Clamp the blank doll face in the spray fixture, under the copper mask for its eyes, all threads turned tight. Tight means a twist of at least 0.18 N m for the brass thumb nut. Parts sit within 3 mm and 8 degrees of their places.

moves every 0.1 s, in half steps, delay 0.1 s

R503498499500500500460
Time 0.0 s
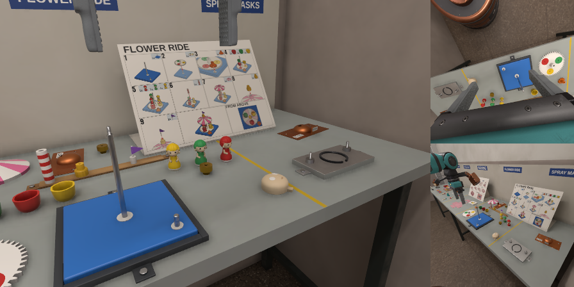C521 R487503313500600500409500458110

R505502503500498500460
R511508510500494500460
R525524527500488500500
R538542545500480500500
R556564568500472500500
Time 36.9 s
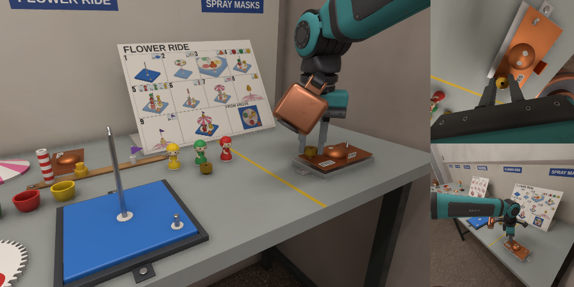C521 R547559381500600500588500453026

R499498498500656500500
R498498499500656500500
R498498499502656501500
R498498501502656501500
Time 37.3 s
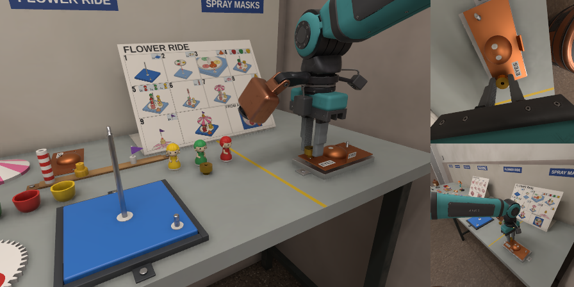C521 R547559381500600499527499404026

R496498502502656500500
R496498503502656500500
R497498503502656499500
R498498504503656501500
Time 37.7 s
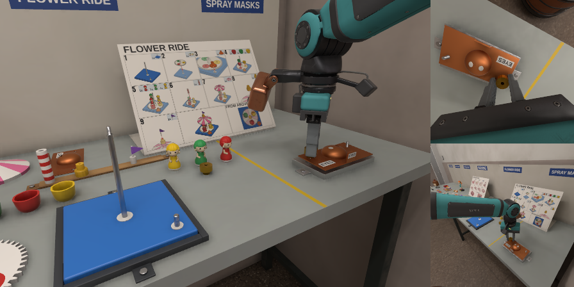C521 R547559380500600499457499410026

R500498503503656500500
R500498500502656501500
R500498500502656501500
R500498500502656500500
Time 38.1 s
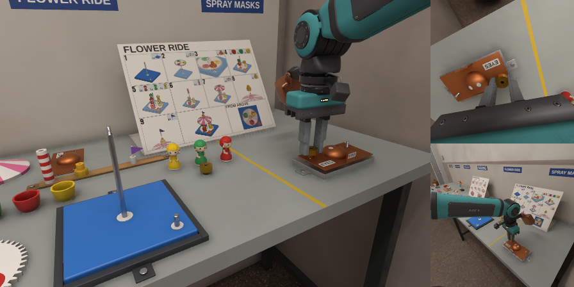C521 R547559380500600499402500479024

R500498500502656500500
R500498500500656500500
R500498500500656500500
R500498500500656500500
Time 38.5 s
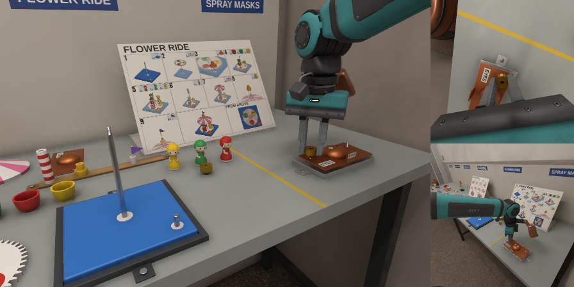C521 R547559380500600500418500557024

R500498500500656500500
R499498502500656500500
R499498502500656500500
R500498502500656500500
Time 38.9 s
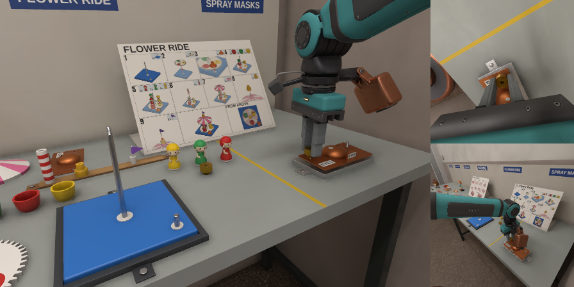C521 R547559380500600500485500599024

R500498502500656500500
R501498502500656500500
R499498503500636500500
R500498503500596500500
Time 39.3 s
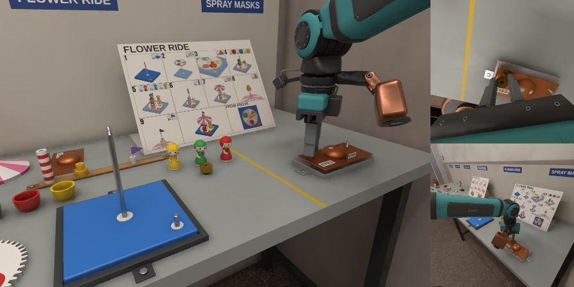C521 R547559380500600500562500578024

R499498502500554500510
hold
R500498500
hold
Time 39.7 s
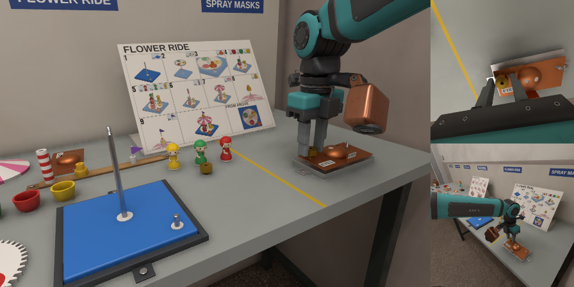C521 R547560381500600500589500546034

R502496496500480500500
R501498498500436500500
R501498498500394500500
R499498497500362500500
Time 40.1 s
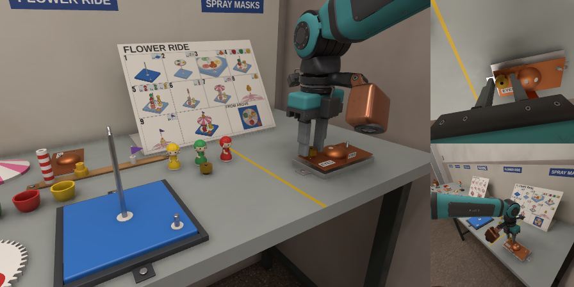C521 R547560381500600500587500549034

R500496497500350500500
R499496498500346500500
R499496498500344500500
R499498498502344499500
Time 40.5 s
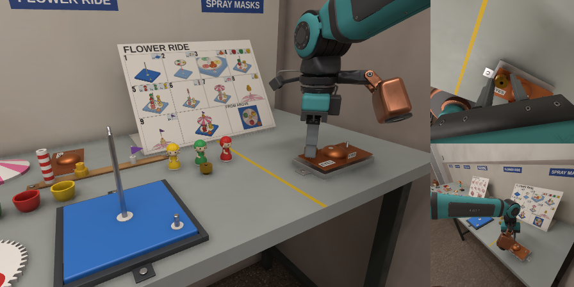C521 R547559381500600500528500596034

R500498498502344500500
R500498498502344500500
R501498498500344500500
R501498498500344500500
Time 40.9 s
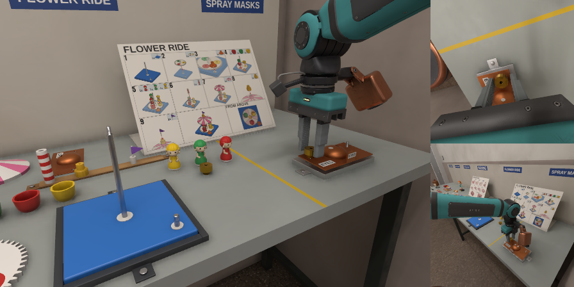C521 R547560381500600500449500586034

R500498497500344500500
R500496497501344502500
R499496498503344501500
R500496498502344502500
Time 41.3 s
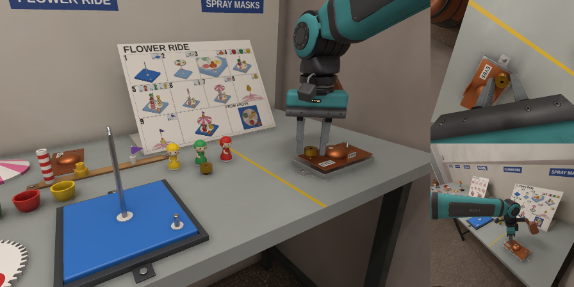C521 R547560381500600499402500521034

R500498498502344500500
R500498498500344500500
R501498498500344500500
R501498498500344500500
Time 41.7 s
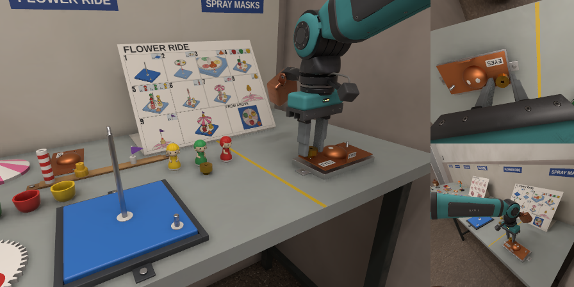C521 R547560381500600500418500443034

R501498499500344500500
R501498497500344500500
R499496498500344500500
R500496498500346500500
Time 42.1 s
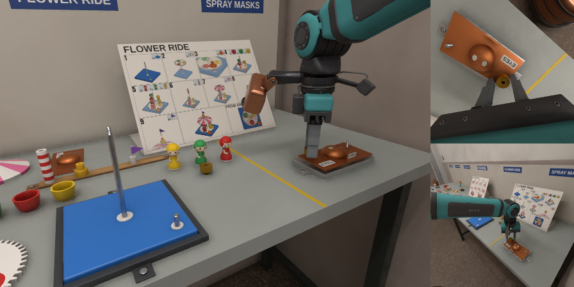C521 R547560381500600500485500401034

R500496498500346500500
R500498500498344499500
R500498500498344499500
R498498499498344499500
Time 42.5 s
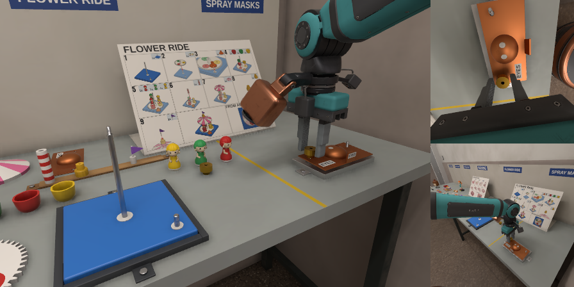C521 R547559381500600501553501415034

R500498497500348500500
R501498497500378500500
R499498498500420500466
hold
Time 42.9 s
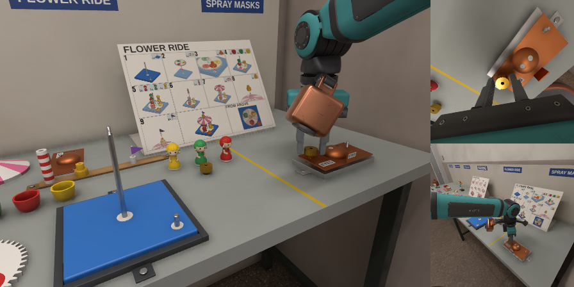C521 R547560381500600500599500488034

hold
hold
hold
hold
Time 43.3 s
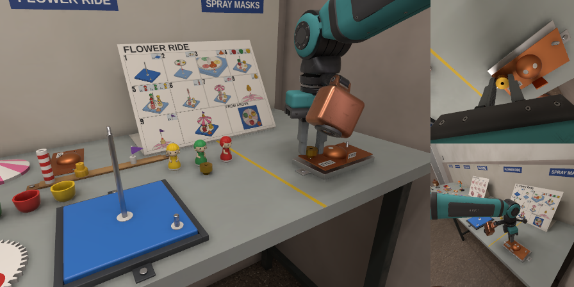C521 R547560381500600500600500505026

R500498498500546500500
R500498498500590500500
R500498498500632500500
R500498498500648500500
R499498498500654500500
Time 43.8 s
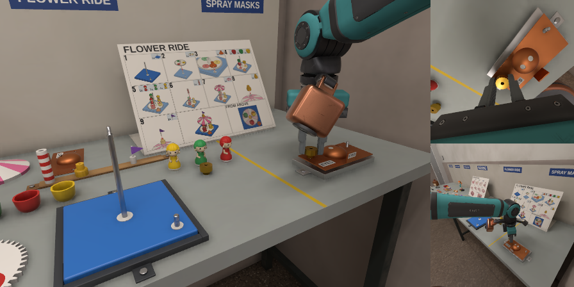C521 R547560381500600500596500472026

R499498498500654500500
R499498498500656500500
R498498499500656500500
R498498499500656500500
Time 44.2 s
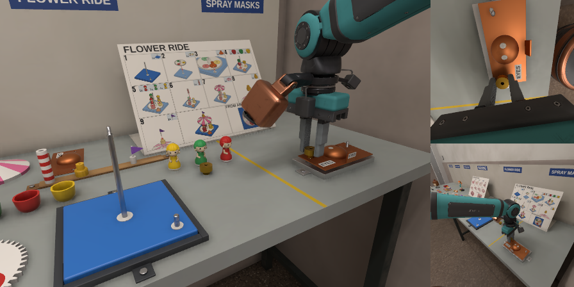C521 R547560381500600500546500411026

R498498501502656501500
R498498502502656500500
R496498503502656500500
R497498503502656499500
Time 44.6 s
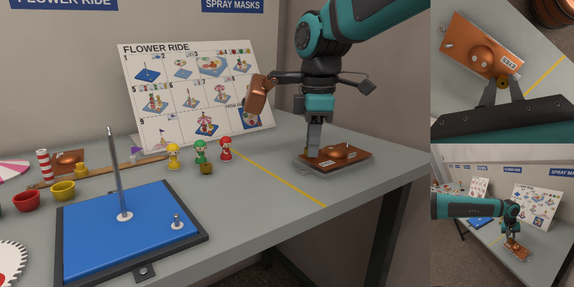C521 R547560380500600499467500406026

R498498504503656501500
R498498504503656500500
R498498503503656500500
R499498502503656499500
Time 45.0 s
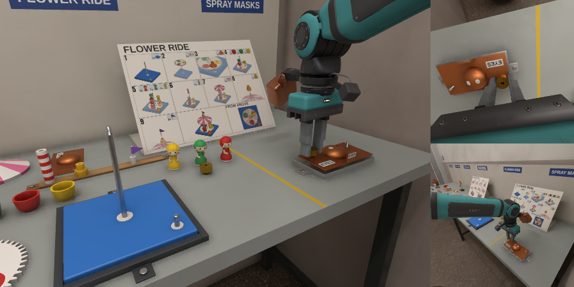C521 R547560380500600499409500459026

R500498500502656500500
R500498500502656500500
R500498500502656500500
R500498500500656500500
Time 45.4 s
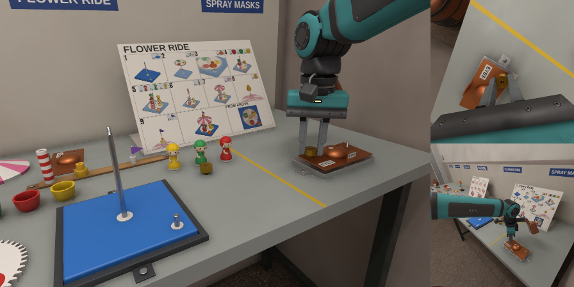C521 R547560381500600500408500539024

R500498500500656500500
R500498500500656500500
R499498502500656500500
R497498501500656500500
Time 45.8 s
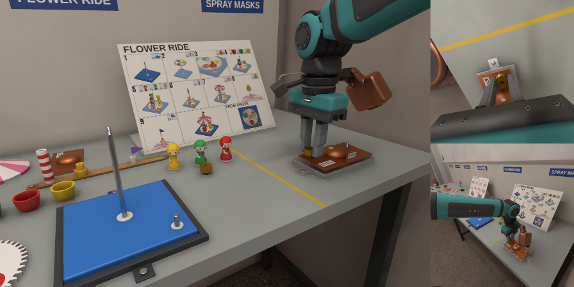C521 R547560381500600500465500594024

R498498502500656500500
R498498502500656500500
R499498502500656500500
R499496503500636500500
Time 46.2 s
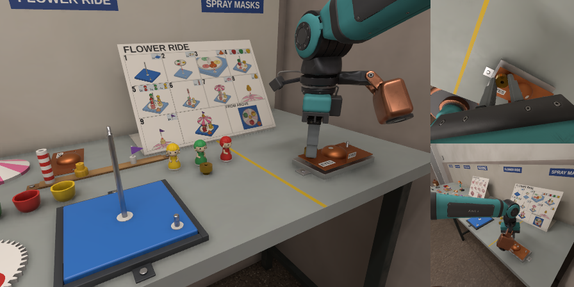C521 R547560380500600500545500589024

R500496503500596500500
R500496503500554500510
hold
R500498500
